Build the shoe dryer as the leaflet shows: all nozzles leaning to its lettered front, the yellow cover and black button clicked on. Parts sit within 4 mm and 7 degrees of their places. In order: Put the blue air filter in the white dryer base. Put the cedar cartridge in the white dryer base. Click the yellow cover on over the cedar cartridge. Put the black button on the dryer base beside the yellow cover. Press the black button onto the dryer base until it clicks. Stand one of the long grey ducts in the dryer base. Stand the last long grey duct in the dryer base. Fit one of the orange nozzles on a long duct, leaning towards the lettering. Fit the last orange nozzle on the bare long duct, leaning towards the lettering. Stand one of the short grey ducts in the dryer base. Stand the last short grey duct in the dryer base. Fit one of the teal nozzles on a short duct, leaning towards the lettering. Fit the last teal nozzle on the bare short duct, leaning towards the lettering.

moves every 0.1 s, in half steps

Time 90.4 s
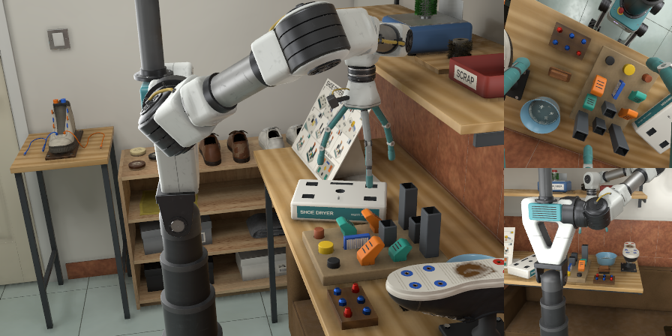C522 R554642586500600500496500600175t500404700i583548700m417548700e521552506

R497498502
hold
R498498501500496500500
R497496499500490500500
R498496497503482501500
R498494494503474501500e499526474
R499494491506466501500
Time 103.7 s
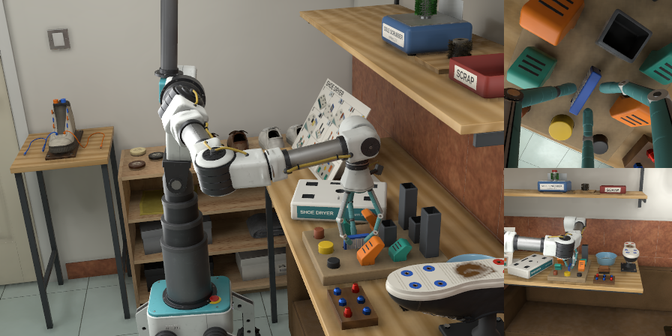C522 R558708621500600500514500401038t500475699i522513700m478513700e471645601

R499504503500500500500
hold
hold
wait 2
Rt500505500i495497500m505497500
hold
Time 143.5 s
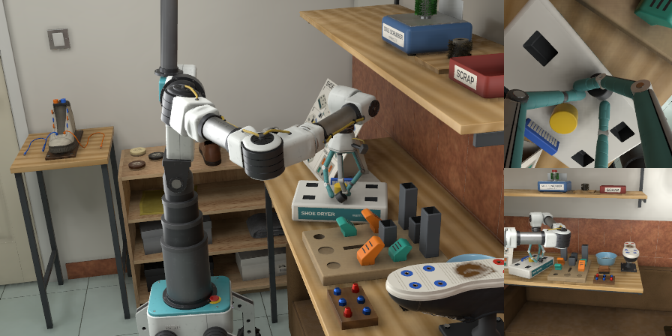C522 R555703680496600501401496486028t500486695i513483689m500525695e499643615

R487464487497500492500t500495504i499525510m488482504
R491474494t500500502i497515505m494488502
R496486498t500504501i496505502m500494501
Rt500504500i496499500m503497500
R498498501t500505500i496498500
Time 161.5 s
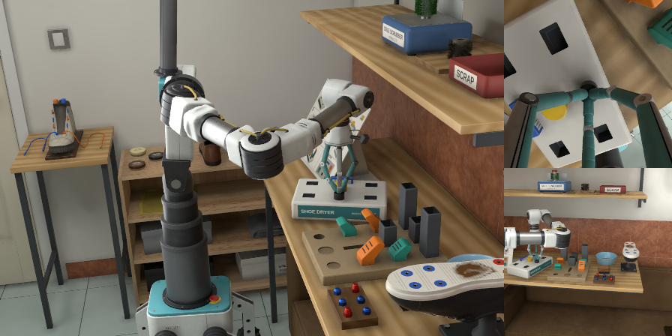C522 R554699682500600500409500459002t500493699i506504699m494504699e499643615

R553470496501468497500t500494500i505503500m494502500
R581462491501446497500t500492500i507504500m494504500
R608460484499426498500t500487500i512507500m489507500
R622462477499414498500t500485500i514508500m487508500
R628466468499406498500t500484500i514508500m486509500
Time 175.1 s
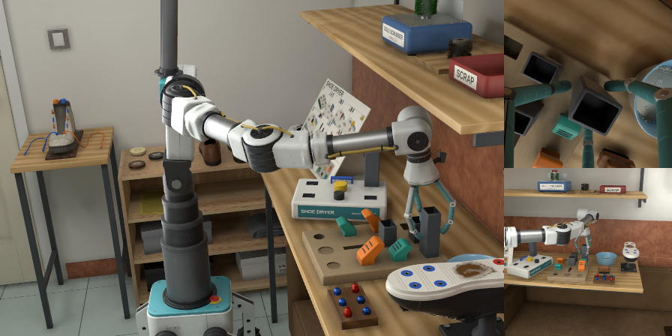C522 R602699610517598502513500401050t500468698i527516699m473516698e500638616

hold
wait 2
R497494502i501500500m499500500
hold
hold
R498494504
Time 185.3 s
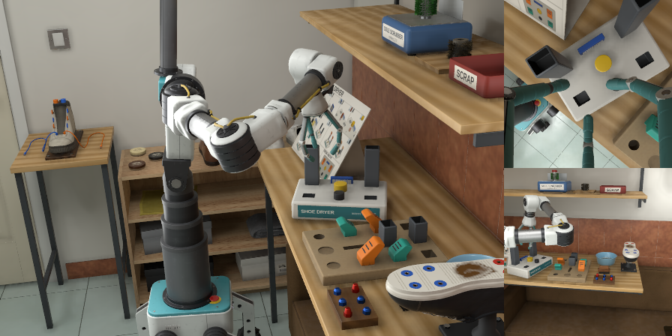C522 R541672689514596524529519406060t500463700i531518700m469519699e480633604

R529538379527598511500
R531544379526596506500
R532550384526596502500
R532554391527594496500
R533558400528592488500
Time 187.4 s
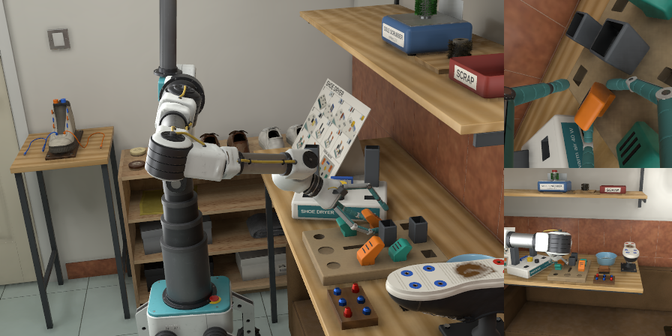C522 R576707645582556511444583492060t500464700i531518700m469519699e445632595

Rt500503500i497498500m502498500
R498500504499502498500t500509500i492496500m507495500
Rt500513500i489494500m510494500
Rt500513500i489494500m510494500
Rt500513500i500500499m500501500
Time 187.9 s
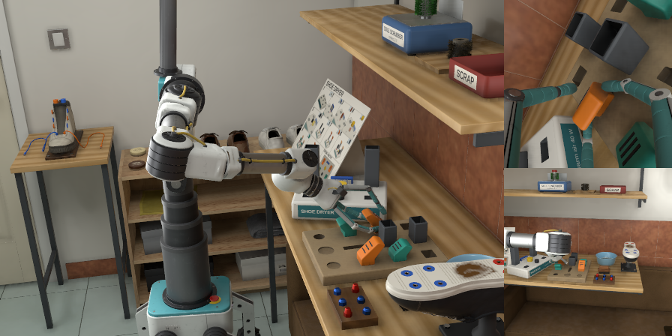C522 R576707645582556510445583493041t500477700i525513701m474513700e445632596

Rt500501499i495498498m505499498
Rt500503497i487494496m513494496
Rt500509495i478488493m522488493
Rt500515495i473487491m527487491
hold
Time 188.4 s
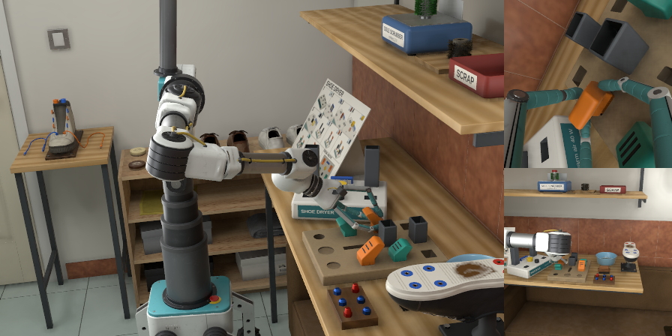C522 R576707645582556510445583493032t500486696i524509699m475510699e445632596

Rt500509497i473490491m527489491
Rt500508497
R497494502
R497478502
R498458504m527490491
R501440512497494502500
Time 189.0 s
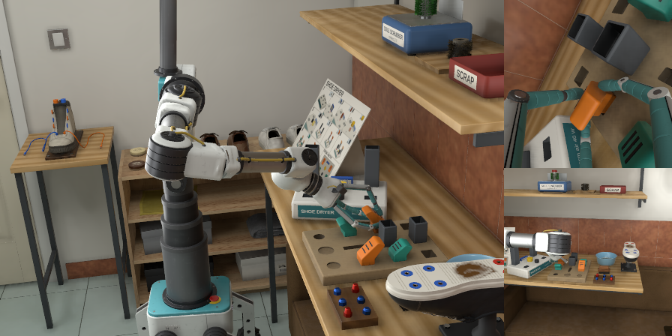C522 R576705645582556510445583493031t500487696i524509699m475510699e444632595

R503428522493484507500
R505418535491470511500
R508408548491456516500
R511398558494444516500
R516390569500434514500i472491491
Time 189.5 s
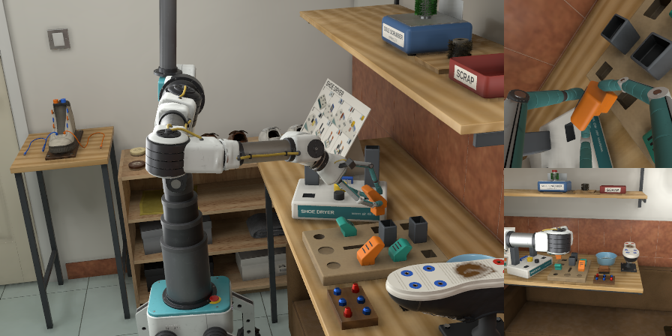C522 R576693651576562519441578480031t500487696i524509699m475510699e445631596

R516388581507430510500
R518390590514428507500
R519394599518428502500
R519402606522428500500t500507498m528491491e601518516
R519414613521428495500e611514524
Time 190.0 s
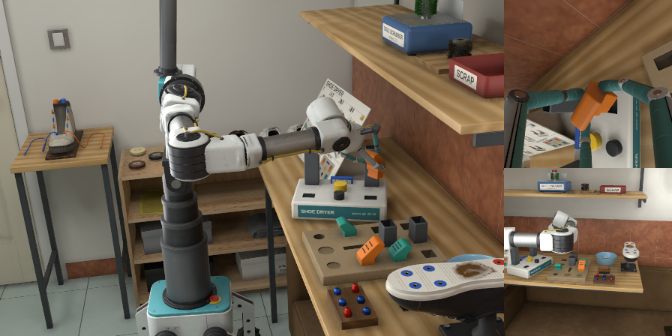C522 R579671671552564557452577457031t500488696i524509699m475510699e459634597

R521426619519430492500
R520442625512432489500
R521460626504434488500
R516478612498444487500
R511494587494456487500
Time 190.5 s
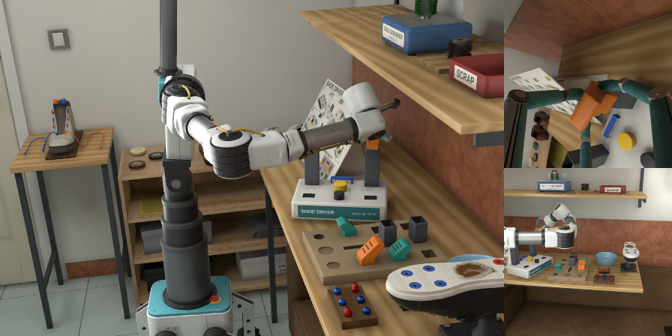C522 R582660695523557579478582447031t500487696i524509699m475510699e483636605

R506500554493472490500i471491491
hold
Rm529492491
R498498504
hold
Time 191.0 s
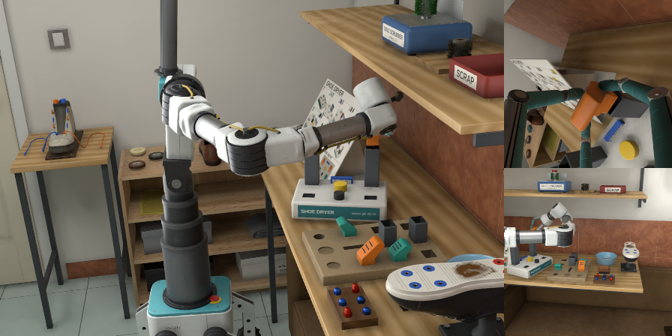C522 R582661702516559579489581442031t500487696i524509699m475510699e490637609

Ri472492491m528492491
hold
R497500502499502503500i471492491
R497504502499504506500
R498508501500504507500
R498510501499502506500
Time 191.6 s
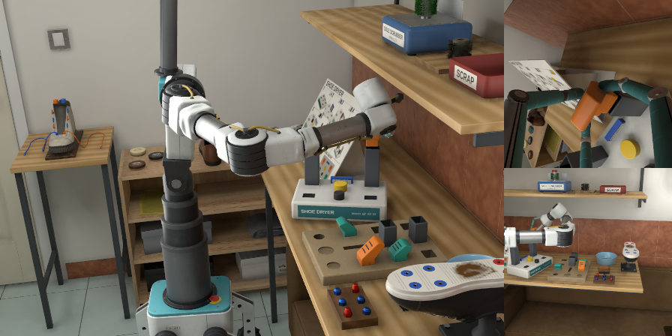C522 R582662702516559579486581443031t500488696i524509699m475510699e490637609

R498512501
R498512504i471493491
R498512504m529492491
R498514504
R497514502
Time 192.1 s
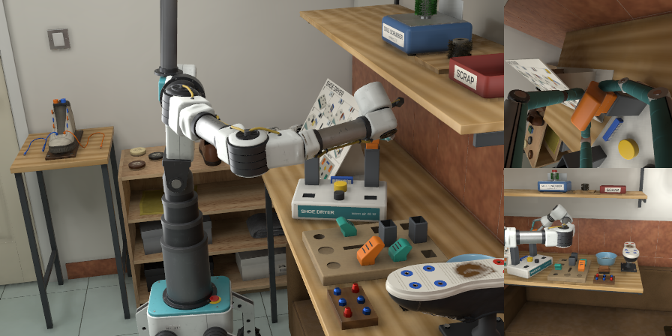C522 R582665702515560579485580442031t500488696i524510699m475510699e490638609

R497514502t500506498
R497514502
R497514502
R498514501m529493491
R498512501
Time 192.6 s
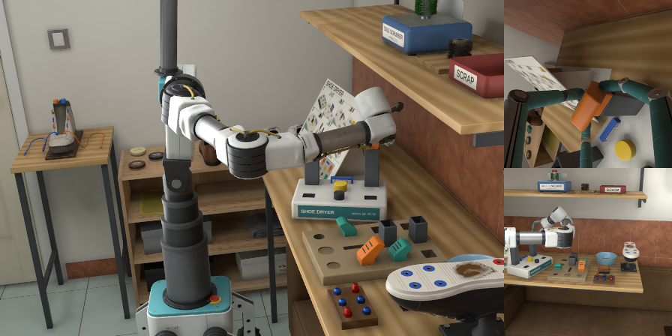C522 R582668702515560579485580442031t500488696i524510699m475511699e490639609

R498512501
R497512502
R497516502
R497520502
R499496503i470495491
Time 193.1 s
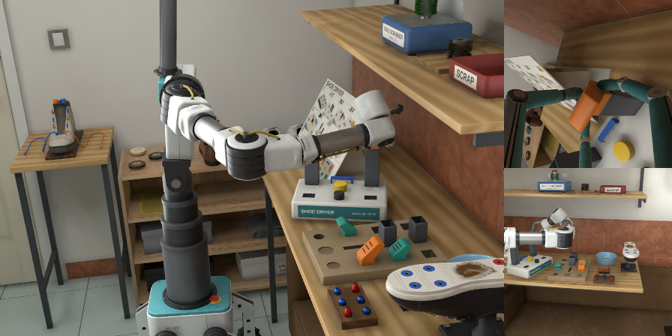C522 R582669702516559579485581443031t500485696i524507699m475509698e490640609

R499494503
hold
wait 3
Rt500504499i484496496m516496496
R497496502t500501500i498500500m502500500
Rt500499500i501500500m499500500
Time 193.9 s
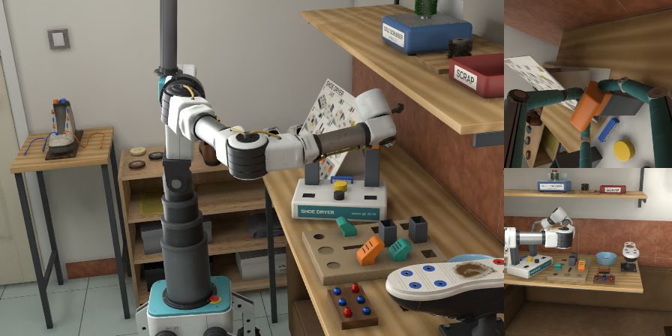C522 R582669702515560579485580442033t500486697i525509699m474510699e490640609

Rt500498500i501501500m499501500
Rt500498500i501501500m499501500
Rt500497500i501501500m499501500
Rt500487501i505506500m494505500
Rt500483502i507508500m493508500
Rt500486502i505506500m495506500
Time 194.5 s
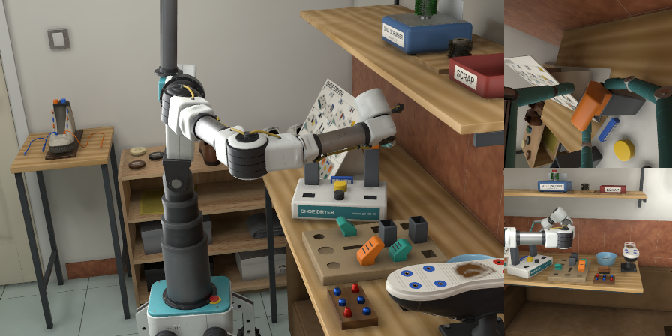C522 R582669702515560579485580442057t500469698i532516699m467517699e490640609

Rt500493501i501503500m500503500
Rt500497501m502500500
hold
Rt500499500
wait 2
R498496501
R495490493
R493478478
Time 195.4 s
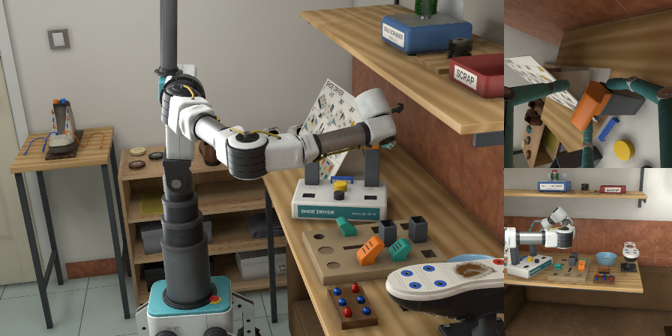C522 R582668701515560579485580442060t500464699i532518699m468518699e490640609

R489466459502502503500
R486460444503508512500
R485462435506518527500
R484472434510534546500
R484486431514546563500
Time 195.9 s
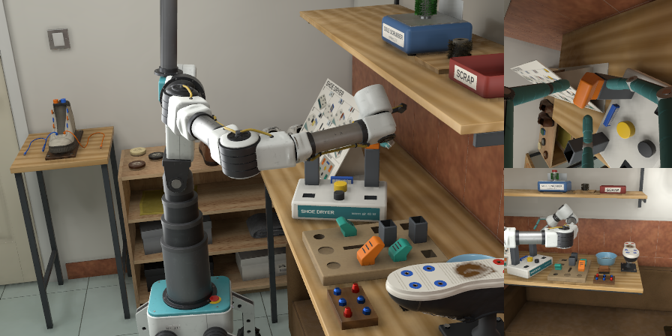C522 R580662691515559579471579446060t500464699i532518699m468518699e486637606

R482496428515554575500
R483504425514556580500
R484508424512558581500
R483512422508558582500
R485514421505560581500
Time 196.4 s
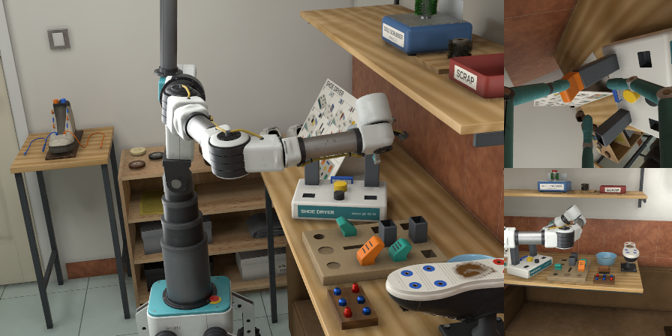C522 R577664674514560579416549477060t500464699i532518699m468518699e480636603

R484514419505560581500e483486492
R485518418502562581500
R484520416499564580500
R485522418496564580500
R485524418496566580500
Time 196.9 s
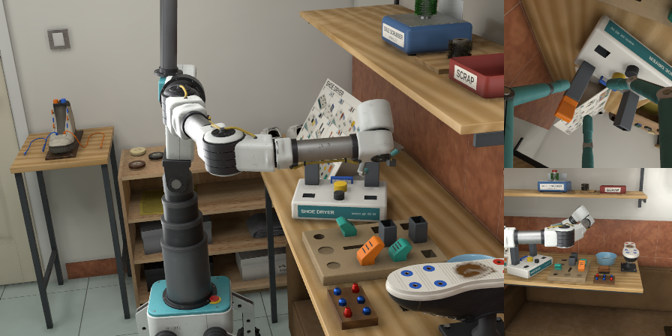C522 R574669658512566574402497518060t500464699i532518699m468518699e476634602

R487524417494566579500
R487524417491568576500
R488524419489570576500
R488524421485570573500
R489526423483572575500
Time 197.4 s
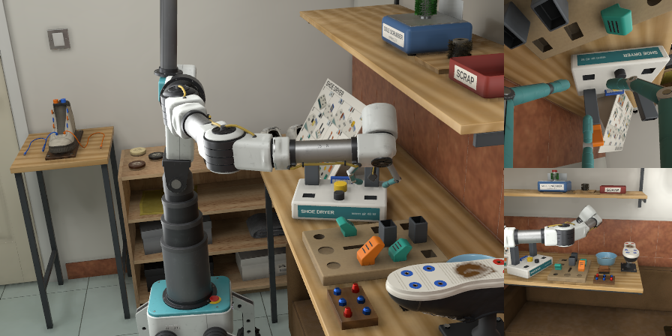C522 R572674642508575566428458556060t500464699i532518699m468518699e477632602

R490526425481574571500
R489526427477576569500
R490526429475576566500
R490526432472578565500e536482517
R492526435470578562500e540478519
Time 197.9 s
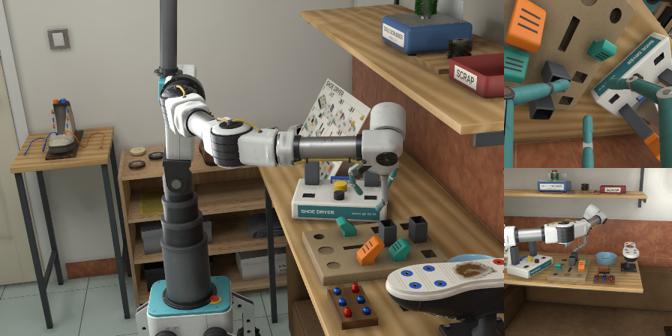C522 R570681625500586551495450586060t500464699i532518699m468518699e481630604

R493526440467580561500
R493526444462580558500
R494526448458582555500
R495526453454582553500
R493526458452582550500
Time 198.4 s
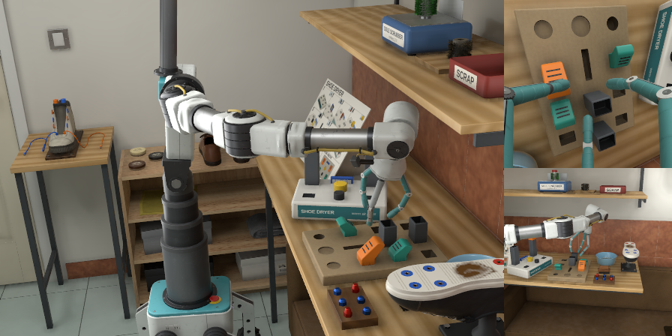C522 R568687612487594530557482580060t500464699i532518699m468518699e489626608

R495526465448580548500
R495528472444580546500
R497528478439578542500
R495532486435576540500
R491542494438568533500
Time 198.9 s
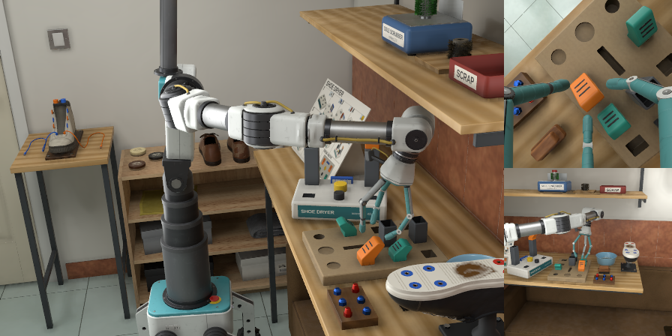C522 R567693606469595508587524543060t500464699i532518699m468518699e500623616

R483558500449554525500
R477568501465536516500
R471568500480520509500
R474554501491508504500
R481534501
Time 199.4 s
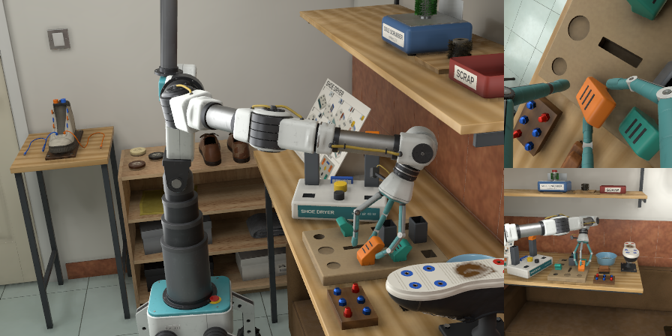C522 R562706604458591494590542512060t500464699i532518699m468518699e504627619

hold
R494504502
hold
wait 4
R495496503
hold
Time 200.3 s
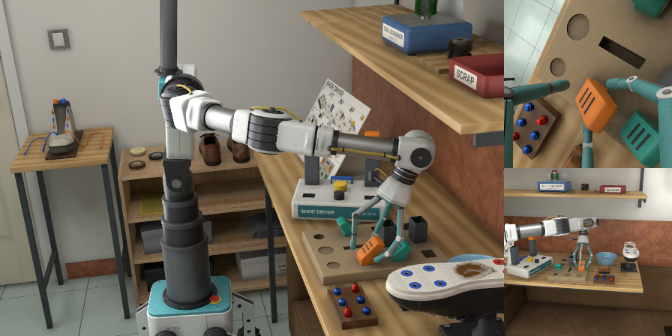C522 R562707604458591494590542512060t500464699i532518699m468518699e503628618

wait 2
R497496502
Rt500502500i498499500m502499500
R496496501t500508500i493496500m507496500
Rt500511500i490495500m510495500
Rt500511500i490495500m510495500
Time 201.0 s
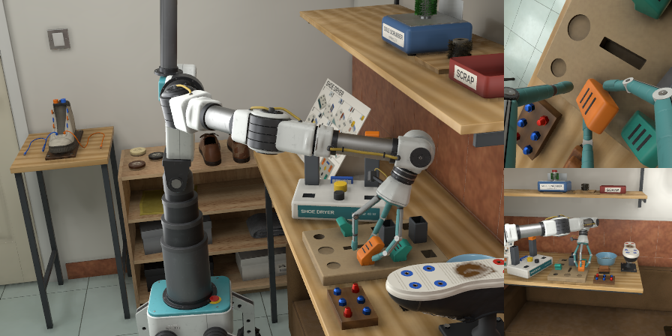C522 R561707604458591494590542512046t500472699i526515699m474515699e503628618

Rt500511500i500501500m500501500
Rt500511501
Rt500500499i494498499m506497499
Rt500502498i485492497m514492497
Rt500508495i477487493m522487493
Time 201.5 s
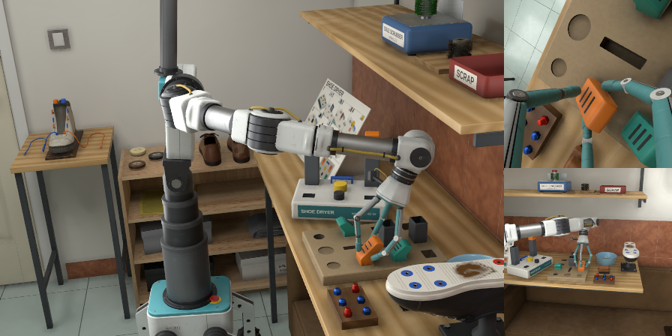C522 R561707604458591494590542513037t500482698i525512700m475513700e503628618

Rt500514495i473487491m527487491
Rt500510496
Rt500508497i473490491
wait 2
R497494502m527490491
R497478502
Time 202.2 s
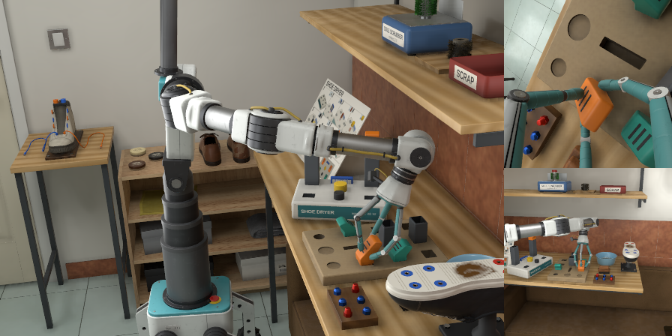C522 R561707604458591494590542513031t500487696i524509699m475510699e503628618

R497460502
R493452507506492498500
R489452512513482494500t500507498
R479458522527464489500i473491491m527491491
R468460531538446481500e434488453
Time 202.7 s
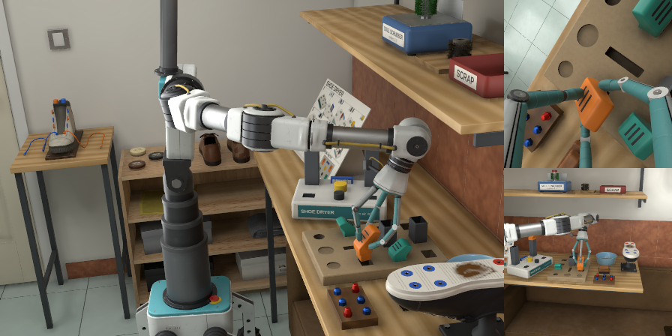C522 R560700606462592497589538526031t500487696i524509699m475510699e499625615

R460460541547430477500
R456458549550422473500
R456456556549416472500i472491491
R458452563546414471500m528491491
R460452566540412470500
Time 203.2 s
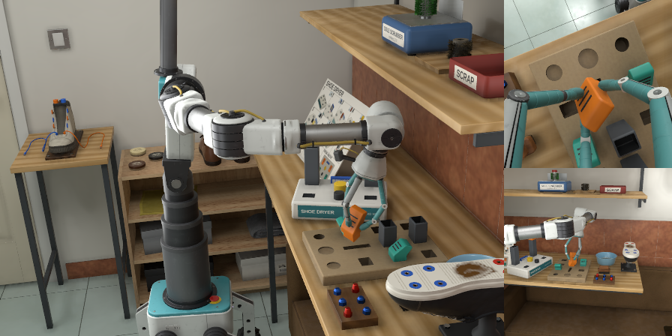C522 R554692616477597511565507576031t500487696i524509699m475510699e482625605

R461450568537410470500
R462450572533410467500
R463448574532408466500m528492491
R464448578530408465500
R466448581526408468500i472492491
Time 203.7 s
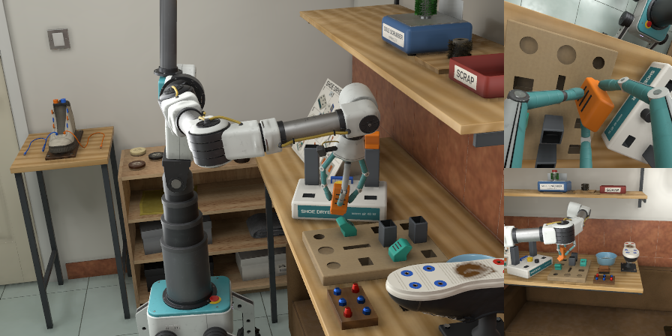C522 R548684629488597521514481597031t500487696i524509699m475510699e470627600

R468450585524408467500
R469450586521408466500
R472450590520408465500
R473450591517406464500
R475450595516406463500
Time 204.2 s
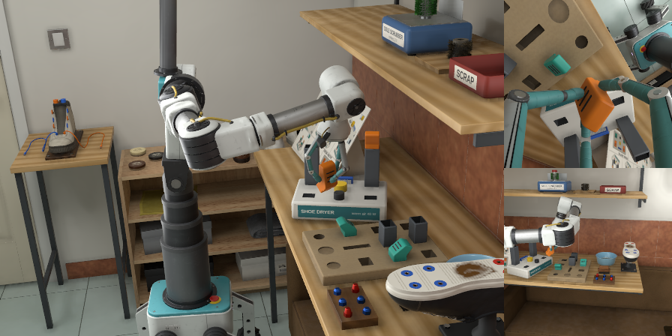C522 R543674648495595529444473578031t500487696i524509699m475510699e465627599

R476450596513406462500e499492498
R477452598513408462500i471492491
R478454600510408462500
R479458601508408463500
R482460602508408463500m529492491
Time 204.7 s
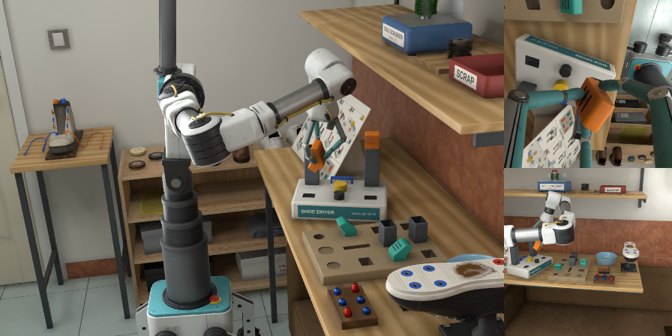C522 R539665667499594534404489527031t500487696i524510699m475510699e467626599

R484462601507408461500t500506498
R485466602507408461500i471492490
R487470601506408459500
R489474602505408461500
R490478599503408459500i471493491
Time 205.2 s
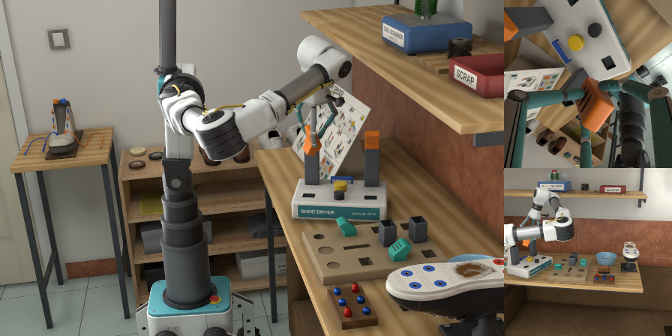C522 R537660685501593538405513472031t500487696i524509699m475510699e475623602

R492484598504410456500m529493491
R491490593505410453500
R492496591505412453500
R493504582503414452500
R495508574503420452500
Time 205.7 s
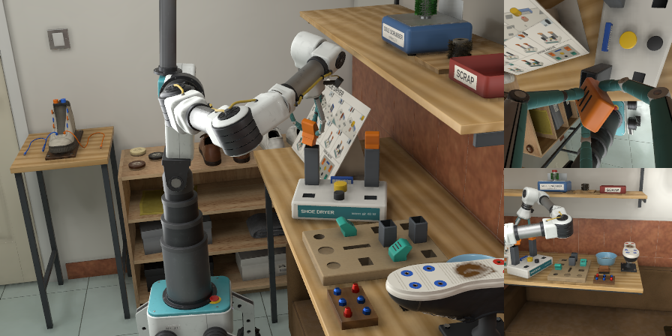C522 R537658705506591542451539422031t500488696i524510699m475510699e484623606

R495512557503434459500
R495512539503450469500
R497508521501470480500
Re477478491
R496498505501494494500i471494491e479476490
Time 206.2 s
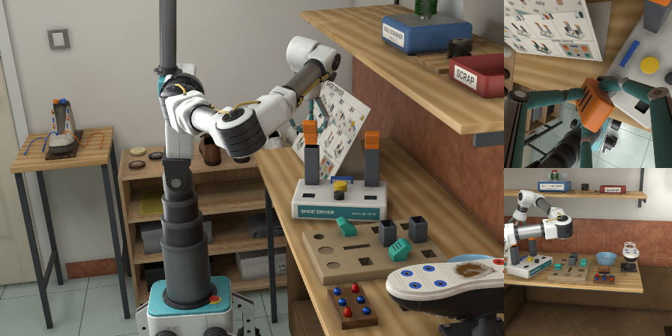C522 R537660711509589545482546413031t500488696i524510699m475510699e486624607

hold
hold
R498498501t500505499
hold
hold
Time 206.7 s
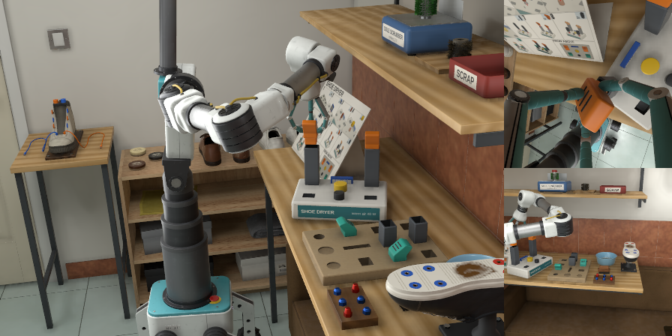C522 R536660711509589545482546413031t500488696i524510699m475510699e484621606

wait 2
R498500501i471493490
R499504498503500498500
R501508497506498498500m529493491
R499510498
R498512501
